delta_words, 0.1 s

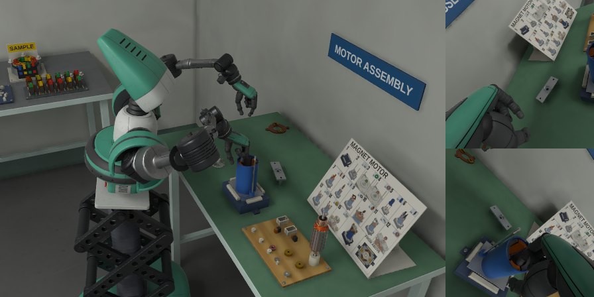R 85 971 1433, 4 99 -10, 91 0 41, 12, tips 15 29 125, 15 68 126, 6 44 74, -10 40 66, -21 39 59. L 125 919 1698, 0 100 -1, -97 0 26, 8, tips 15 -31 124, 15 -63 126, 7 -44 74, -10 -40 66, -22 -39 59. Base. Camera 1161, 2 54 84, 100 -3 0

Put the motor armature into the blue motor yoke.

R up 6 close 1t500500500i500498500m500500500r500500500l500500500 L right 0 close 1t500500500i500501499m500500500r500500500l500500499 B500500500
